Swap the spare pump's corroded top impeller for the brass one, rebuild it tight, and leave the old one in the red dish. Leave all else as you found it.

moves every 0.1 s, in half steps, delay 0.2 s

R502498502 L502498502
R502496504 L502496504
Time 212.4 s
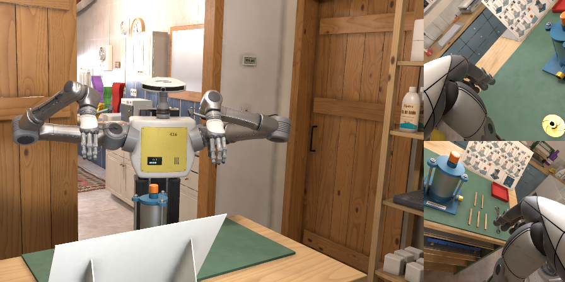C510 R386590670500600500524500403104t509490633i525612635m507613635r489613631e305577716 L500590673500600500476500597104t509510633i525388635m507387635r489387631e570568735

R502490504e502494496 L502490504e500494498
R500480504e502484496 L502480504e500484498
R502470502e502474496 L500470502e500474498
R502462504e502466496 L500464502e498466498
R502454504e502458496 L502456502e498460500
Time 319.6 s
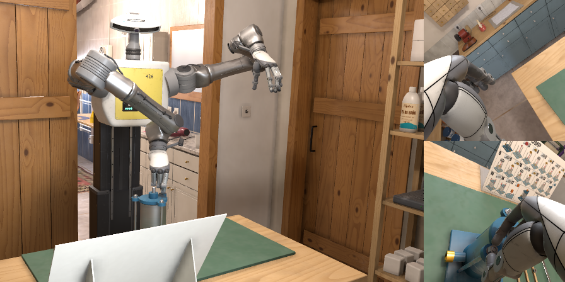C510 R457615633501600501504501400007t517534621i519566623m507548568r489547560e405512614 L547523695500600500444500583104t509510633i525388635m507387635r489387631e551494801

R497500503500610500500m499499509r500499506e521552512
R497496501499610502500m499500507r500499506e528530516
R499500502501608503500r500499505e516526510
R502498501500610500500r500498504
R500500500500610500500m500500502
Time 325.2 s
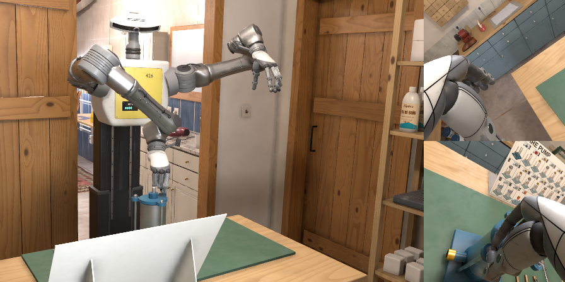C510 R457615633499600500535500406001t518538622i519563623m507549568r488547560e405506615 L546523695500600500444500583104t509510633i525388635m507387635r489387631e551494801

R498498499501402498500t500509497e434472487
R496498499501444498500t500508497
Rt500509497
R497498501t500508497
Rt500508497
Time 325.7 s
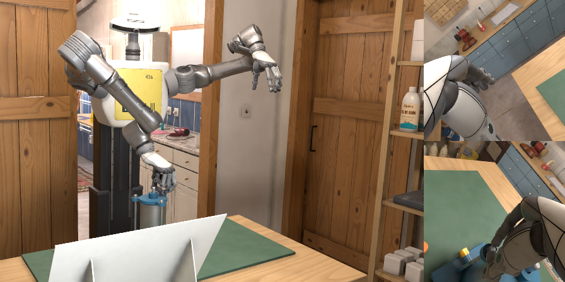C510 R457615633500600499590500457001t518538622i519563623m507549568r488547560e391497612 L546523695500600500444500583104t509510633i525388635m507387635r489387631e551495801

R497498501503506499500t500505498i501496498
R496500501502520501500t500501500i500499500
R496500501500544500500t500499500i500501500
R497500501500576500500
R497500503500598500500t500499500i500501500
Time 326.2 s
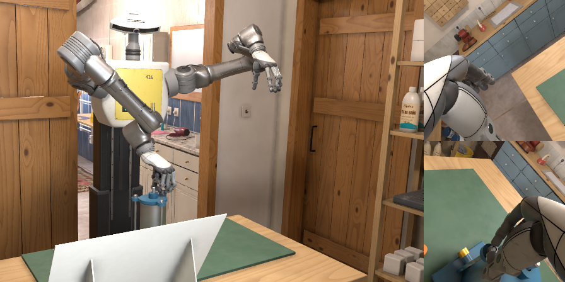C510 R457615633500600500586500448002t518538622i519564623m507549568r488547560e390498611 L546523695500600500444500583104t509510633i525388635m507387635r489387631e551495801

R497500503500608500500t500499500
R498500506497608501500t500498500i500502500e572556519
R498500506497610501500
R499498504499610502500t500499499
R499498504499608502500t500499500m500499505r500498504
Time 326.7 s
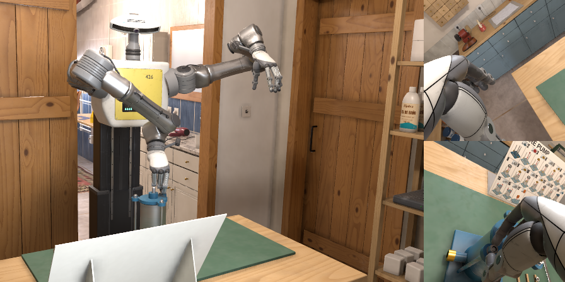C510 R457615633501600500514500401006t517535622i519566623m507549568r488547560e401510613 L547523695500600500444500583104t509510633i525388635m507387635r489387631e551495801

R497500503499608502500i500501500m500499506r501497507
R497500503499610502500m500500506r501497507e528552516
R499500502500610500500m500500506r500499506e528532516
R501500503500608500500m500499506r500500504e521512512
R499500502500608500500m500500502r500500503e507516505
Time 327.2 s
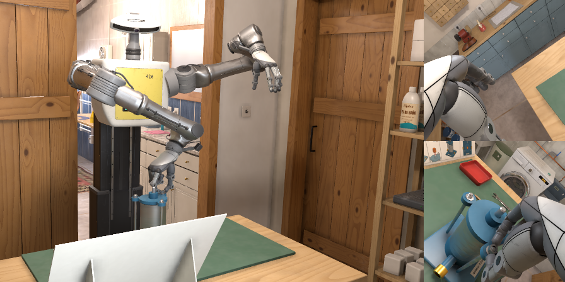C510 R457615634500600500425500434007t517534622i519567623m507548574r489544567e410524617 L546523695500600500444500583104t509510633i525388635m507387635r489387631e551494801

R500496500500610500500i499500500m500500502
R499498497501608498500m500500502
R499500497503608499500m500500502r500500501
R499500497503608499500
R499500497501610498500m500500501
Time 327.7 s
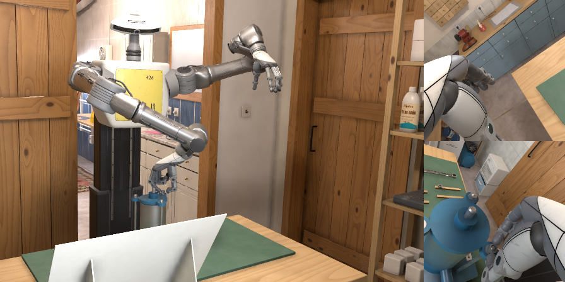C510 R458615634500600499401500515007t517534622i518568624m507547579r489544571e410531617 L547523695500600500444500583104t509510633i525388635m507387635r489387631e551495801

R496500499501610498500
R496498499501608498500
R496496499501608498500
R497496497501610498500
R495496496501610496500
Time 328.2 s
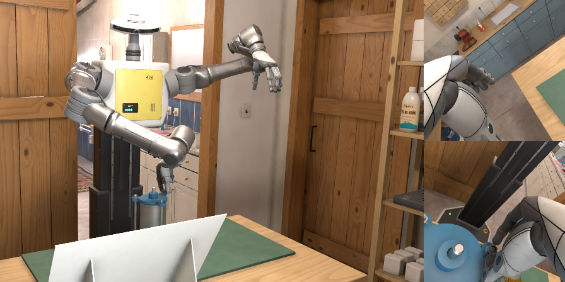C510 R458615634499600499467500594007t517534622i518568624m507547580r489544571e393539612 L547523695500600500444500583104t509510633i525388635m507387635r489387631e551495801

R495498496501610496500
R496498499499608496500
R494502498499610497500
R494502500501594496500
R494502500502552494500t500497500
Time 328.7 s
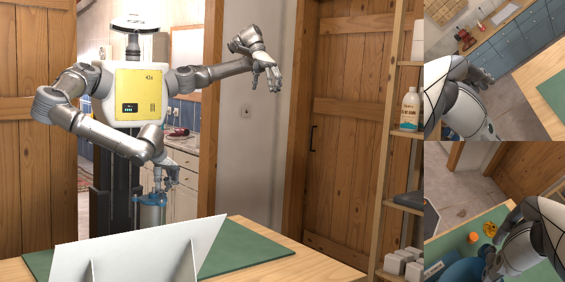C510 R459615633499600499559502580006t517535622i518568624m507547580r489544571e368540608 L546523695500600500444500583104t509510633i525388635m507387635r489387631e550495801

R496498501501516496500t500499500
hold
hold
Rt500502500i500497500
R497500501t501505500i501495500
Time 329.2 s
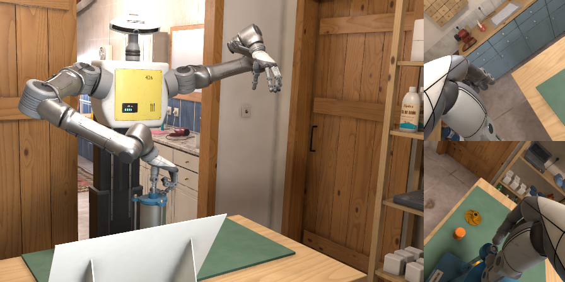C510 R458615633500600500583500556008t517533622i518568624m507547580r489544571e359536608 L546523694500600500444500583104t509510633i525388635m507387635r489387631e551495801

hold
Rt501505500i501495500
Rt500501500i500499500
Rt500503499i500496498m500500499r500500499
Rt501506498i501494497m500500497r500500497
Rt500507497i501492496m500500496
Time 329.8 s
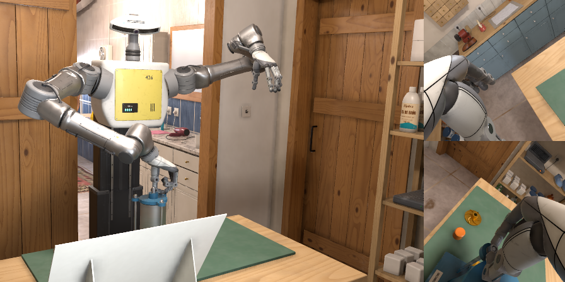C510 R458615633500600500582500557002t517537622i519564624m507547580r489544571e359536608 L546523695500600500444500583104t509510633i525388635m507387635r489387631e551495801

R497498501500492500500t500507498r500500497
R497498501500472500500t500508498i501492497m500500497r500500497
R497498501500444500500t500507498m500500497r500500497
R497498501500412500500t500507498m500500497r500500497
R499498502500392500500t500507497m500500497r500501497
R499498502500386500500
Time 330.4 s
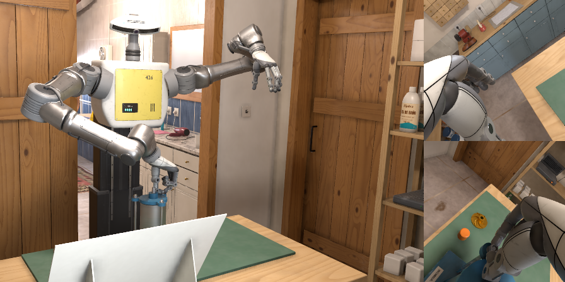C510 R458615633500600500569500572000t518539622i519563624m507547575r489544566e362539608 L546523695500600500444500583104t509510633i525388635m507387635r489387631e551495801

R499498504497384501500t500506498i502491496m500500497r500501497
R499498504497384501500
R497498503497384501500t500506498m500500497r500501498
R497498503497384501500
R495498502497384503500
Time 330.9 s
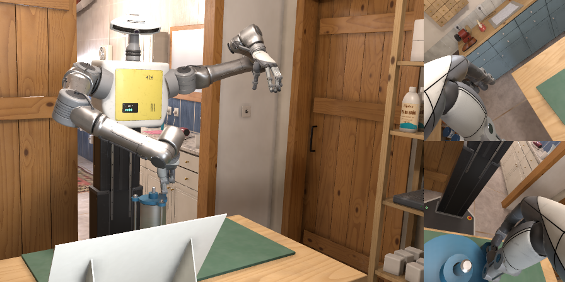C510 R458615633501600500475500597000t518539622i519563624m507547571r489545562e387541611 L547523695500600500444500583104t509510633i525388635m507387635r489387631e551495801

R496498501497384503500t500507497i501492496m500501499r500501499
R496498501496384501500
R496498501496384501500
R496498501497384501500
R496498499497382501500
